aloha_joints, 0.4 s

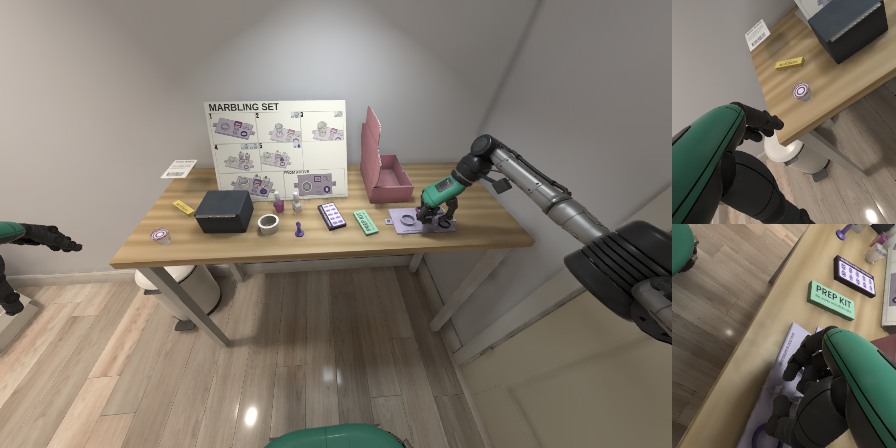R joints 76 40 -53 47 88 -90 -85, 605 -344 36, -4 -19 -98, 6 98 -19, 7, tips 17 31 106, 18 63 108, 6 43 74, -10 40 66, -21 39 60. L joints 1 46 38 122 57 -91 1, 429 447 150, 0 0 -100, -100 0 0, 96, tips 15 12 123, 21 -106 124, 4 -106 125, -13 -107 122, -28 -104 102. Torso joints 184. Base. Head -6 33. Camera 176 -9 481, 71 -8 -70, -10 -99 2
[0.021, 0.805, 0.669, 2.134, 0.997, -1.590, 0.021, 1.00, 0.015, 0.012, 0.123, 0.021, -0.106, 0.124, 0.004, -0.106, 0.125, -0.013, -0.107, 0.122, -0.028, -0.104, 0.102, 1.326, 0.690, -0.920, 0.820, 1.535, -1.566, -1.482, 0.07, 0.017, 0.031, 0.106, 0.018, 0.063, 0.108, 0.006, 0.043, 0.074, -0.010, 0.040, 0.066, -0.021, 0.039, 0.060, 0.184, 0.000, 0.000, 0.000, -0.100, 0.579]

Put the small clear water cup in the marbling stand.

[0.021, 0.805, 0.668, 2.134, 0.996, -1.589, 0.022, 1.00, 0.015, 0.012, 0.123, 0.021, -0.106, 0.124, 0.004, -0.106, 0.125, -0.013, -0.107, 0.122, -0.028, -0.104, 0.102, 1.380, 0.712, -0.897, 0.872, 1.534, -1.644, -1.424, 0.07, 0.017, 0.031, 0.107, 0.018, 0.062, 0.107, 0.006, 0.043, 0.073, -0.010, 0.040, 0.066, -0.022, 0.039, 0.060, 0.184, 0.000, 0.000, 0.000, -0.100, 0.579]
